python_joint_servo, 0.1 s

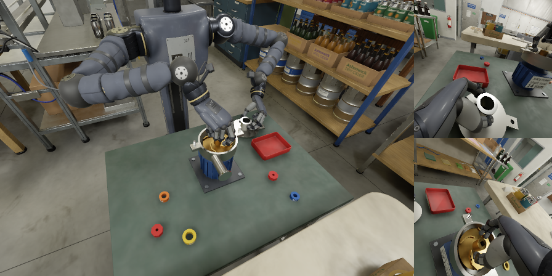R joints 86 35 -76 100 69 -71 34, 578 -63 168, 0 0 -100, 85 53 0, 38, tips 15 20 125, 24 74 125, 6 73 125, -10 40 66, -22 39 59. L joints 38 75 -68 131 16 -28 116, 448 158 36, 14 -74 -66, -98 -18 -1, 35, tips 15 -17 125, 24 -67 125, 6 -68 125, -10 -43 56, -22 -42 51. Torso joints 608. Camera 939 -285 591, -63 32 -71, 44 90 1
right.servo_j([1.507, 0.607, -1.322, 1.753, 1.202, -1.246, 0.597])
right.gripper.move(0.038)
right.move_thumb(0.015, 0.020, 0.125)
right.move_index(0.024, 0.074, 0.125)
right.move_middle(0.006, 0.073, 0.125)
right.move_ring(-0.010, 0.040, 0.066)
right.move_little(-0.022, 0.039, 0.059)
left.servo_j([0.664, 1.301, -1.194, 2.293, 0.280, -0.490, 2.019])
left.gripper.move(0.035)
left.move_thumb(0.015, -0.017, 0.125)
left.move_index(0.024, -0.067, 0.125)
left.move_middle(0.006, -0.068, 0.125)
left.move_ring(-0.010, -0.043, 0.056)
left.move_little(-0.022, -0.042, 0.051)
torso.move(0.608)

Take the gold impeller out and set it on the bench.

right.servo_j([1.506, 0.606, -1.323, 1.754, 1.200, -1.245, 0.598])
right.gripper.move(0.017)
right.move_thumb(0.015, 0.032, 0.125)
right.move_index(0.024, 0.062, 0.125)
right.move_middle(0.006, 0.061, 0.125)
right.move_little(-0.021, 0.039, 0.060)
left.servo_j([0.669, 1.302, -1.195, 2.294, 0.291, -0.490, 2.015])
left.gripper.move(0.038)
left.move_thumb(0.015, -0.015, 0.125)
left.move_index(0.023, -0.069, 0.125)
left.move_middle(0.006, -0.070, 0.125)
